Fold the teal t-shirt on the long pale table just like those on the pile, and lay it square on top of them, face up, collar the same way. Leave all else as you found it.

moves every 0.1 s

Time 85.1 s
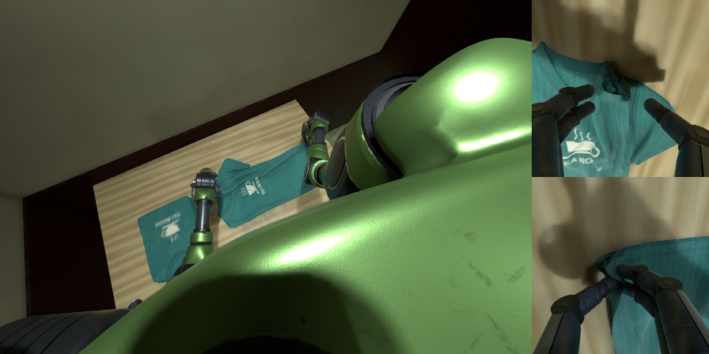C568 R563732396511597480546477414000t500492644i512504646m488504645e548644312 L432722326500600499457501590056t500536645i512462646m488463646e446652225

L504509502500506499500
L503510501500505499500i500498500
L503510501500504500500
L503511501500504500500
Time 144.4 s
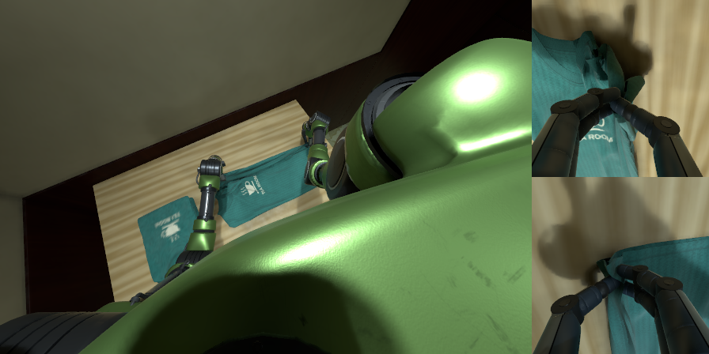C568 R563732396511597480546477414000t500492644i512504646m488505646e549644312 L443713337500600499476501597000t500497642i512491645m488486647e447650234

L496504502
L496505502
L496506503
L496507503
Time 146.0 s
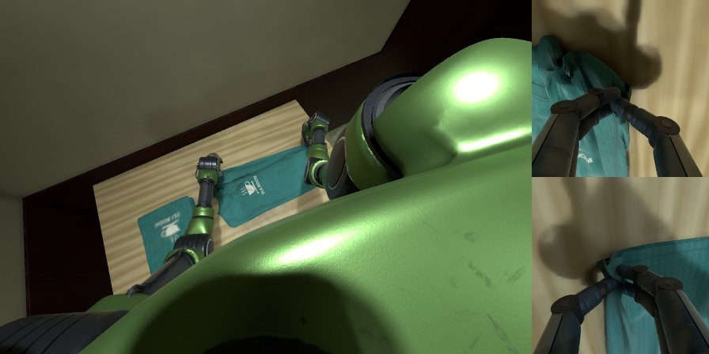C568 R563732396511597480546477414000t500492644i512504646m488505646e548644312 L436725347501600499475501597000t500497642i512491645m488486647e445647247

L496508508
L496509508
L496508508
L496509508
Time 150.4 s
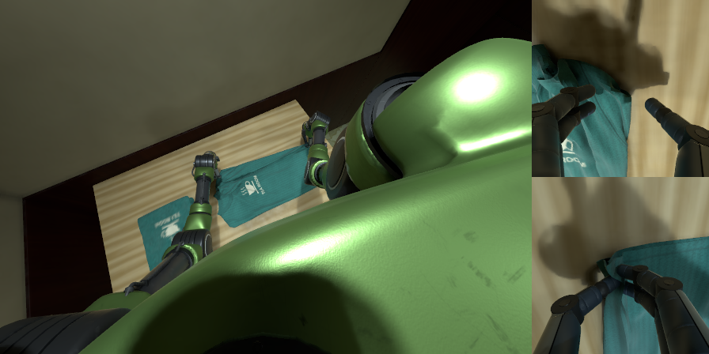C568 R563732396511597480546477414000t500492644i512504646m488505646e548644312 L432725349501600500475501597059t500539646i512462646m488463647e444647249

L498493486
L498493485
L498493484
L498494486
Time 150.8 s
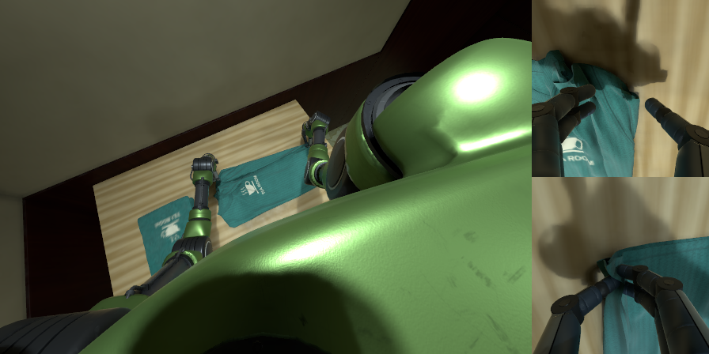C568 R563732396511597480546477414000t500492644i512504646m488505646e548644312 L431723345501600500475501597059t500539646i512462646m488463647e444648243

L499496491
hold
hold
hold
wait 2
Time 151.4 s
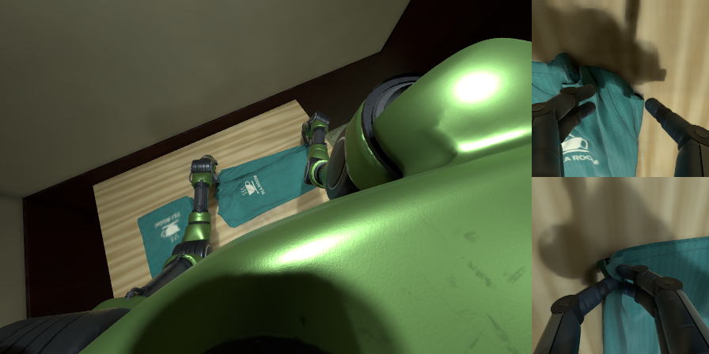C568 R563732396511597480546477414000t500492644i512504646m488505646e548644312 L431722343501600499475501597059t500539646i512462646m488463647e444649241

hold
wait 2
L500503499t500495500i500505500m500505500
L501506499
L502509499500499501500t500495500i500505500m500505500
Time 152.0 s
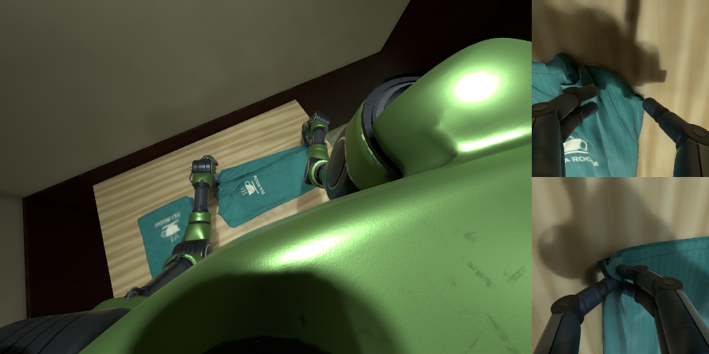C568 R563732396511597480546477414000t500492644i512504646m488505646e548644312 L431723343501600499475501597052t500535646i512466647m488466647e444649242

L502509498t500498500i500501500m500501500
L502510498500499500500t500493498i500505499m500505499
L502509498t500497500i500502500m500502500
L502509499500499500500t500492498i500507499m500507499
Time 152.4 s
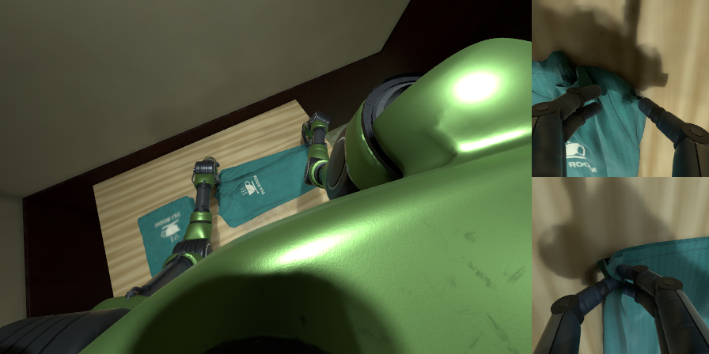C568 R563732396511597480546477414000t500492644i512504646m488505646e548644312 L432727343500600499474501597044t500530645i512469646m488469646e444649242

L501509499t500502501i500500501m500500501
L501509499m500499500
L501509499
L502508500i500499500
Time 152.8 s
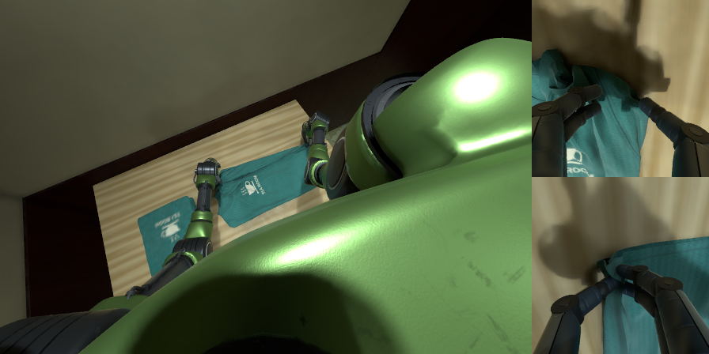C568 R563732396511597480546477414000t500492644i512504646m488505646e548644312 L432730343500600499474501596045t500532646i512470647m488469646e445648244

L502508499
L502508499501499500500
L501508498
L501508499
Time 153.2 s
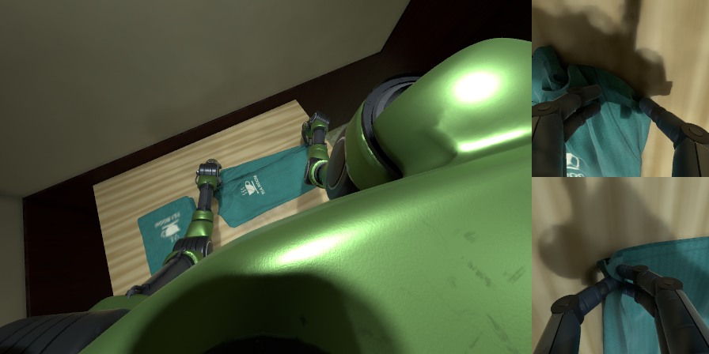C568 R563732396511597480546477414000t500492644i512504646m488505646e548644312 L433733343500600500473500596046t500532646i512469647m488469646e445648245

L501507499
L501505499
hold
hold
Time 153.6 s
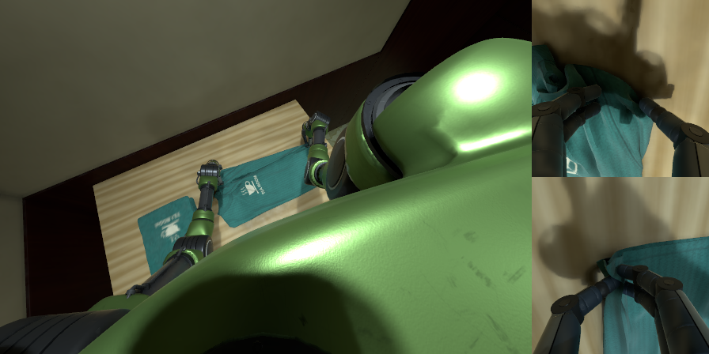C568 R563732396511597480546477414000t500492644i512504646m488505646e548644312 L433735343500600500473500596046t500532646i512469647m488469646e445648245

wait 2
L499500499
L500501499
L500501499
L500501499
hold
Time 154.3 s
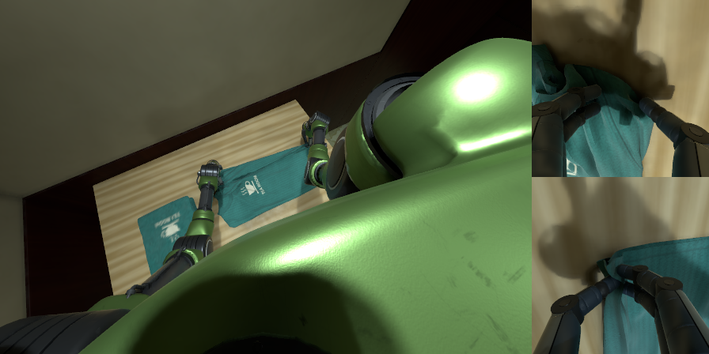C568 R563732396511597480546477414000t500492644i512504646m488505646e548644312 L433735343500600500473500596046t500532646i512469647m488469646e445648246

L499501499
hold
L500501498
L500501498
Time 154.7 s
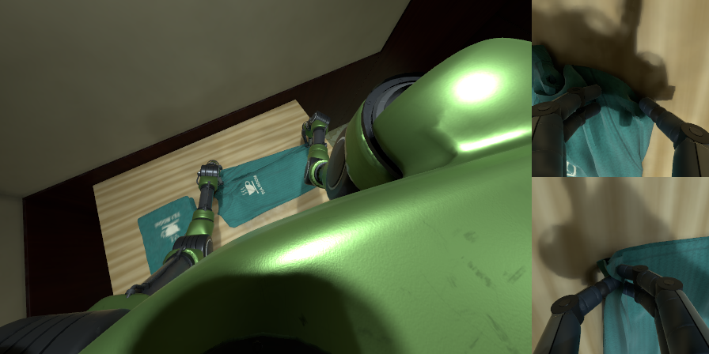C568 R563732396511597480546477414000t500492644i512504646m488505646e548644312 L433736343500600500473500596046t500532646i512469647m488469646e445648246

hold
L500501499
L500501499
hold
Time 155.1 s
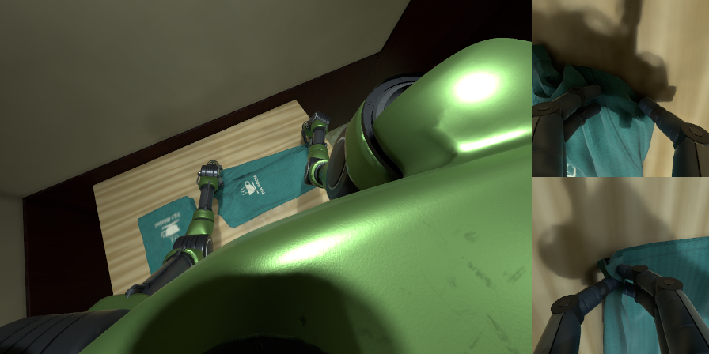C568 R563732396511597480546477414000t500492644i512504646m488505646e548644312 L433736343500600500473500596046t500532646i512469647m488469646e445648246

L500501499
hold
L499501499
hold
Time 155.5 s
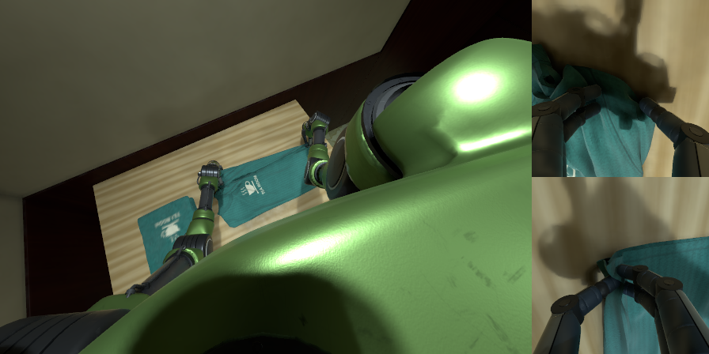C568 R563732396511597480546477414000t500492644i512504646m488505646e548644312 L433737343500600500473500596046t500532646i512469647m488469646e445647246

Lm500499501
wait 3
L500501498
hold
hold
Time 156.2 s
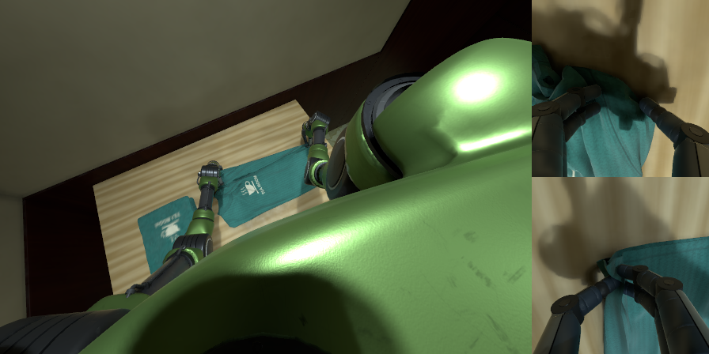C568 R563732396511597480546477414000t500492644i512504646m488505646e548645312 L433737343500600500473500596046t500532646i512469647m488469647e445647246

L500501499
L500502499
Lm500499500
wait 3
Lt500495500i500505500m500505500
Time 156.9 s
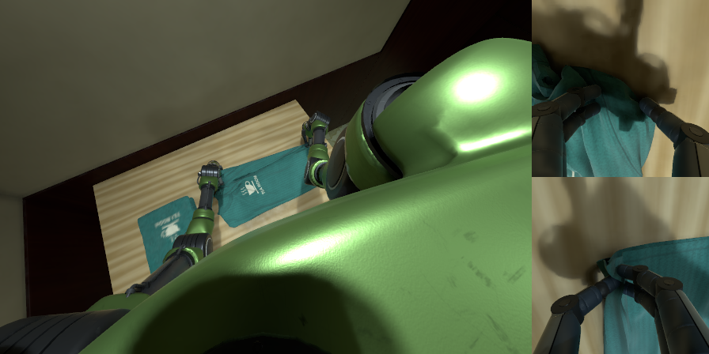C568 R563732396511597480546477414000t500492644i512504646m488505646e548644312 L433738343500600499473501596046t500532646i512469647m488469646e445647247

hold
L500502498t500494500i500505500
Lt500494500i500505500m500505500
Lt500494500i500505500m500505500
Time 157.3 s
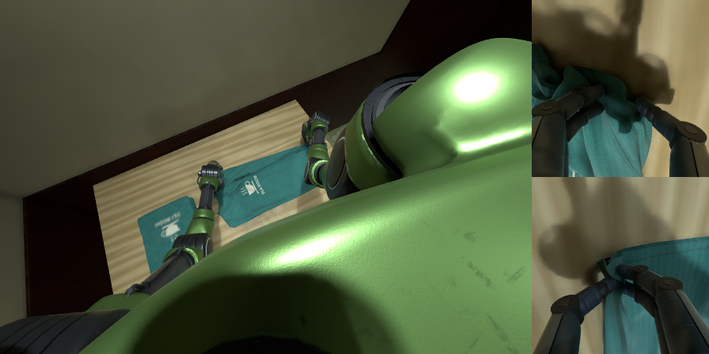C568 R563732396511597480546477414000t500492644i512504646m488505646e548644312 L433738343500600499473501596034t500525646i512473647m488473646e444647247

Lt500494500i500505500
Lt500494500i500505500m500505500
Lt500494500i500505500
Lt500494500i500505500m500505500
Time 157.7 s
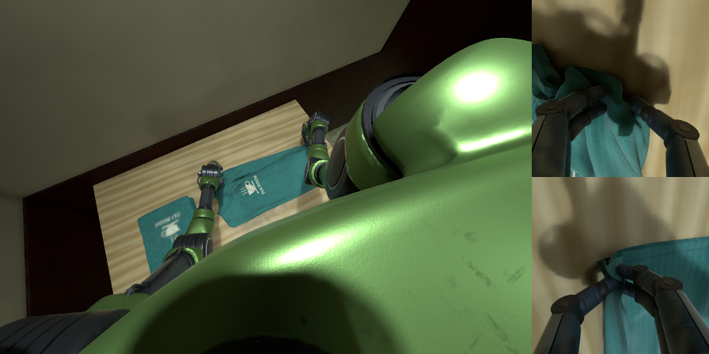C568 R563732396511597480546477414000t500492644i512504646m488505646e548644312 L433738343500600499473501596024t500518646i512477647m488477646e444647247

Lt500494500i500505500
Lt500494500i500505500m500504500
Lt500494500i500505500m500504500
Lt500494500i500506500m500505500
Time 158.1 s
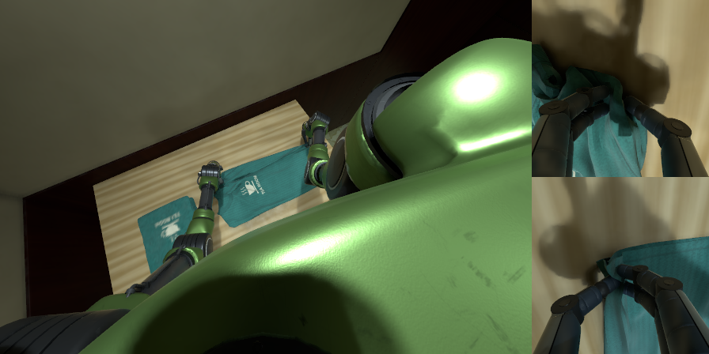C568 R563732396511597480546477414000t500492644i512504646m488505646e548644312 L433738343500600499473501596015t500511646i512479647m488480646e444647247

Lt500494500i500501500
Lt500494500m500505500
Lt500494499m500505500
Lt500494500m500505500
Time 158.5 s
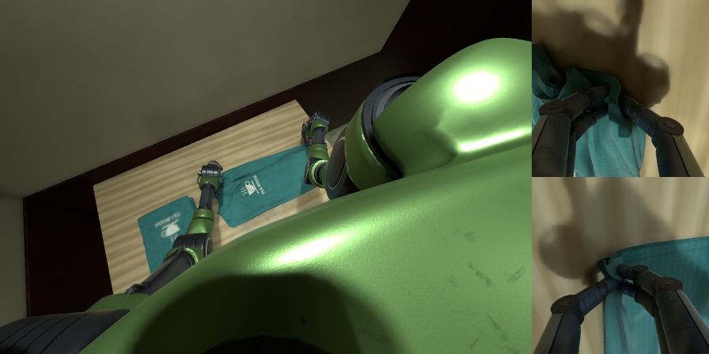C568 R563732396511597480546477414000t500492644i512504646m488505646e548644312 L433738343500600499473501596007t500505646i512479647m488483647e444647247

L500501499m500506500
Lt500497498i500504499m500503499
Lt500493496i500507498m500507498
Lt500491495i500509498m500509497
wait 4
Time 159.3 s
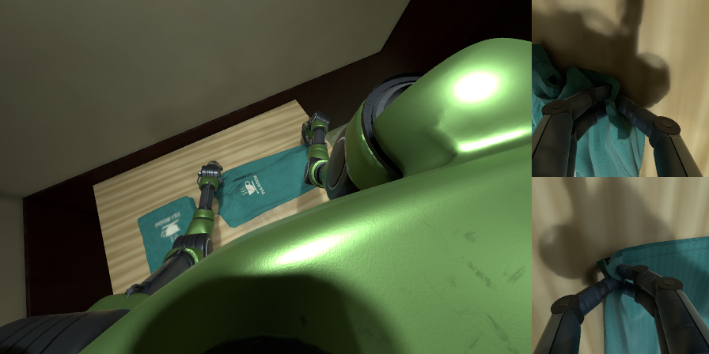C568 R563732396511597480546477414000t500492644i512504646m488505646e548644312 L433738343500600499473501596001t500501645i512482646m488484647e445647247

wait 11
R498499498 L499501500t500487492i500512496m500514495
R496499497 L499500500t500478486i500519493m500521492
R495499496 L499498500t500475482i500522490m500524489
R495499496 L499497499i500521491
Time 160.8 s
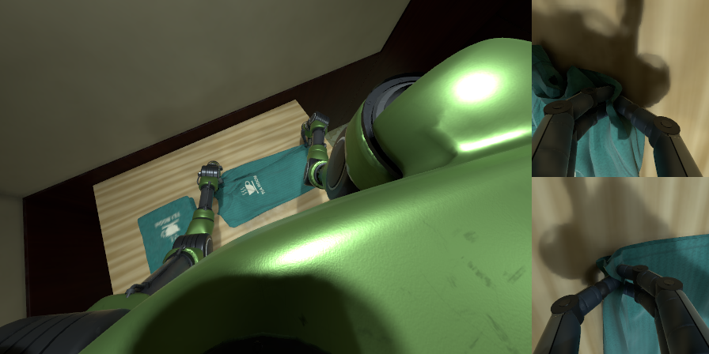C568 R562731396511597480546477414000t500492644i512504646m488505646e548645311 L433737343500600499473501596000t500500644i512484646m488484646e445647247

R495500496 L497497499
R495500496 L496496499
R495499496 L494495500
R495499495 L492495500
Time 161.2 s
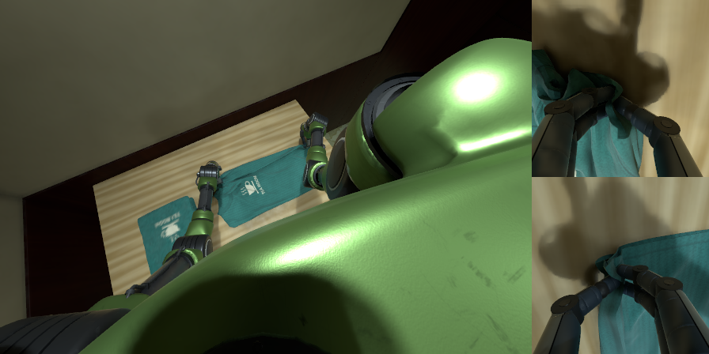C568 R560732395511597480546477414000t500492644i512504646m488505646e547645310 L432737342500600499473501596000t500499643i512485646m488485646e444648246

R495499495 L491496499
R495499496 L490496499
R496499497 L490497499
R496499496 L491497499
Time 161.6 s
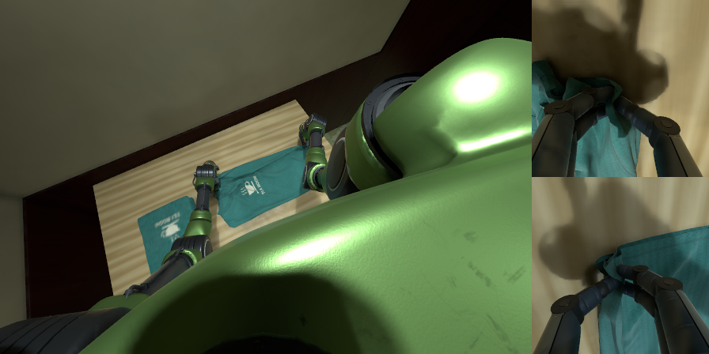C568 R559732394511597480546477414000t500492644i512504646m488505646e547646309 L429736342500600499473501596000t500499643i512485646m488485646e444648245

R495499496 L492498499500500500500
R495499496 L492498499
R495499496 L492498499
R495499496 L492498500
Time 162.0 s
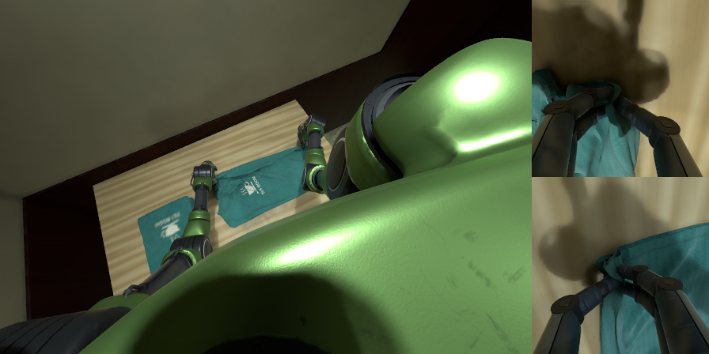C568 R557732393511597480546477414000t500492644i512504646m488505646e546646307 L426736342500600499473501596000t500499643i512485646m488485646e443648245

L492498500
L492498500
hold
hold
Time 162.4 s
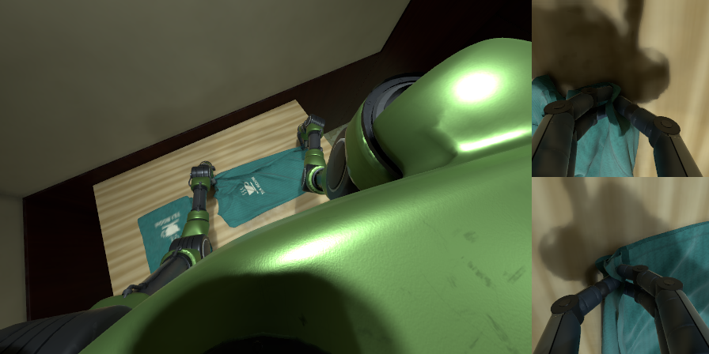C568 R556732392511597480546477414000t500492644i512504646m488505646e546647307 L424736341500600499472501596000t500499643i512484646m488485646e442648246

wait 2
L498497502
L498497503
L497497504
L497498504
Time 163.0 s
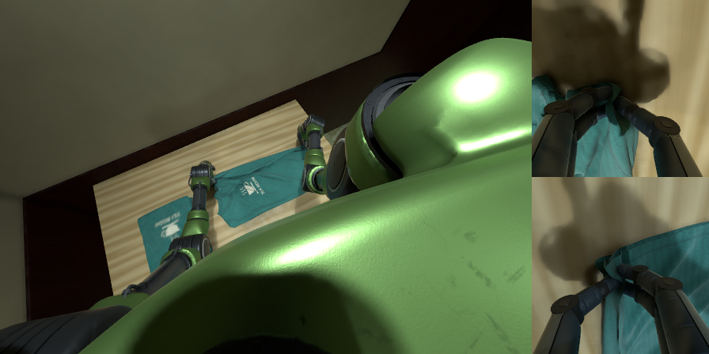C568 R556732392511597480546477414000t500492644i512504646m488505646e546647307 L424735342500600499472501596000t500499643i512484646m488485646e442648246

L497497505
L498497505
L497497506
L497497506
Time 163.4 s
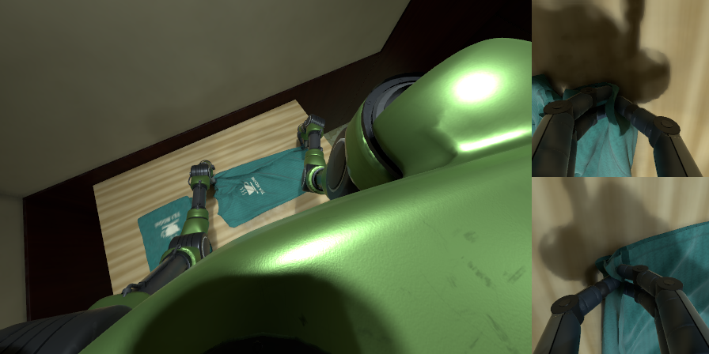C568 R556732392511597480546477414000t500492644i512504646m488505646e545647307 L424735343500600498472502596000t500499643i512483647m488484646e442647247

L497497506
L497497506i500522490
L497497506t500477484
L497496507
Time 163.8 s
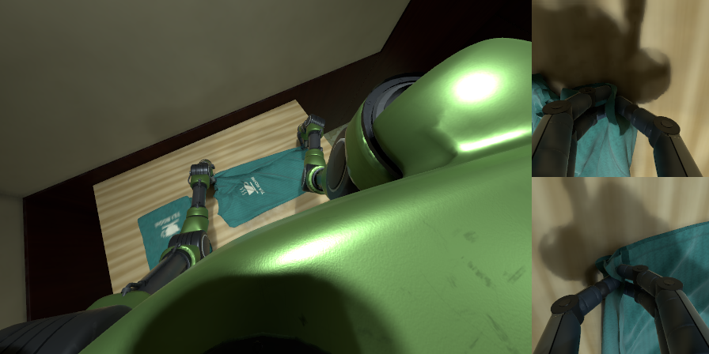C568 R556732393511597480546477414000t500492644i512504646m488505646e545647307 L423736344501600498472502596000t500499643i512481647m488484646e442647249

L497496507
L497496507
L497496508
L496496508
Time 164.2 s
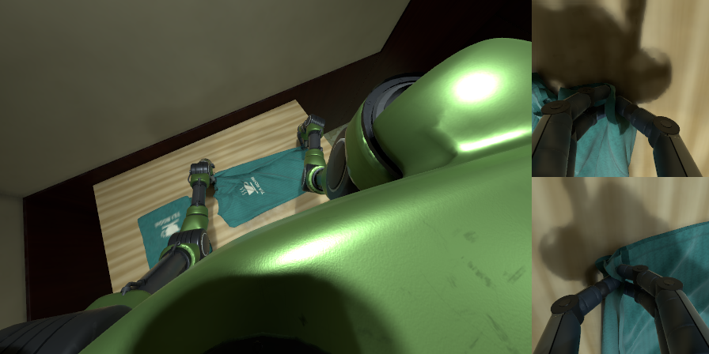C568 R556732393511597480546478414000t500492644i512504646m488505646e545647307 L423735345500600499472502596000t500498643i512485646m488484646e441646250

L496496508
L497497505
L498496506
L498496506
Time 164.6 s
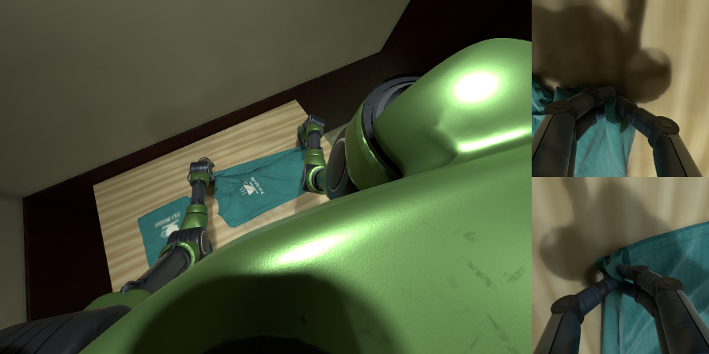C568 R556732392511597480546477414000t500492644i512504646m488505646e546647307 L423735346500600498473502596000t500498643i512485645m488484646e441646251

L498496507
L497496508
L497496508
L497496508
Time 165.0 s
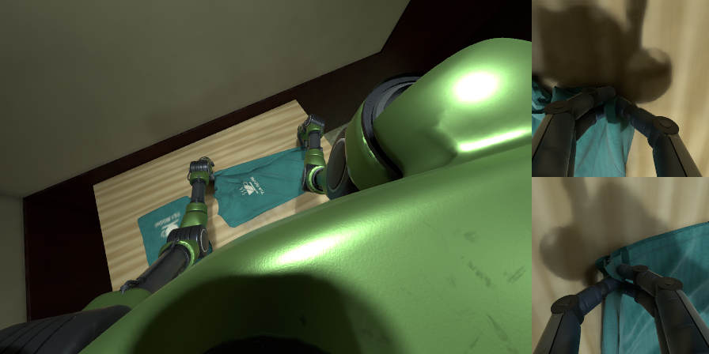C568 R556732393511597480546478414000t500492644i512504646m488505646e546647307 L422735347500600498473502596000t500497643i512485646m488483646e441645253

L497495508
L497495509
L497495509
L497495510
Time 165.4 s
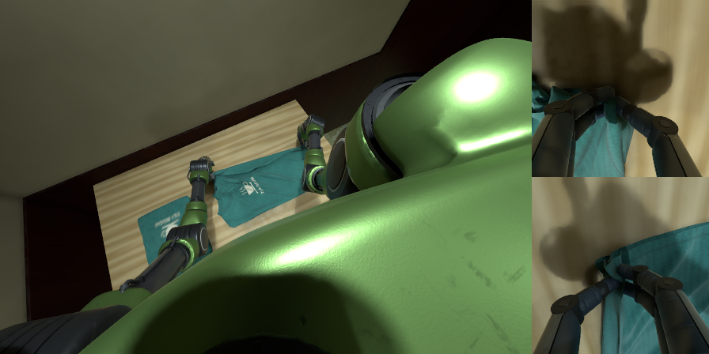C568 R556731393511597480546478414000t500492644i512504646m488505646e546647307 L422735348500600498473502596000t500497642i512484646m488482647e440645254

L497494510
L497494510
L496494510m500527489
L496494510t500482487m500528488
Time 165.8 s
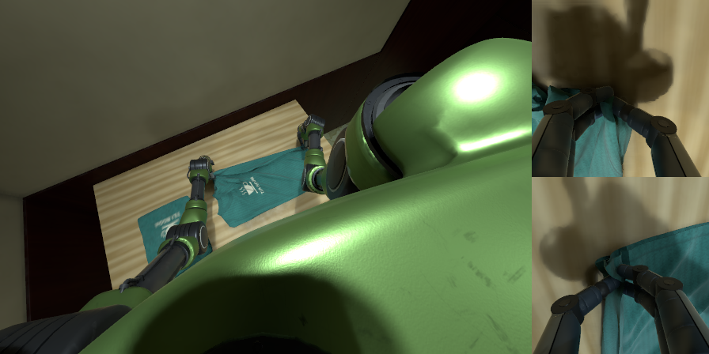C568 R556731393511597480546478414000t500492644i512504646m488505646e546647307 L422735349500600498473502596000t500493640i512483646m488480648e440644256

L497494510
hold
Lt500485489
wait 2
R502500500 L500494505
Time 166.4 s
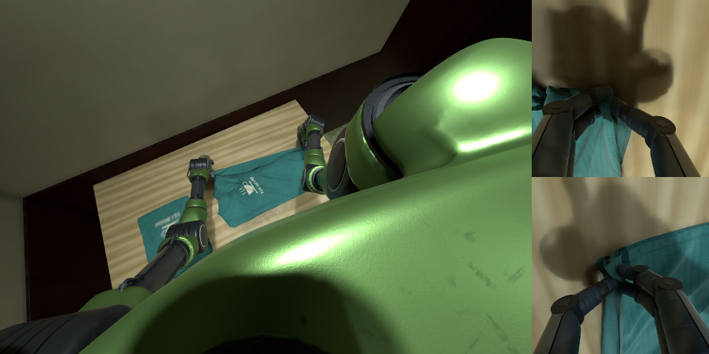C568 R556731393511597480546478414000t500492644i512504646m488505646e546647307 L422735350500600498473503596000t500492640i512483646m488480648e440644256

R503500501 L502494502
R505499502 L504495500
R505499503 L505495498
R505499503 L505496498
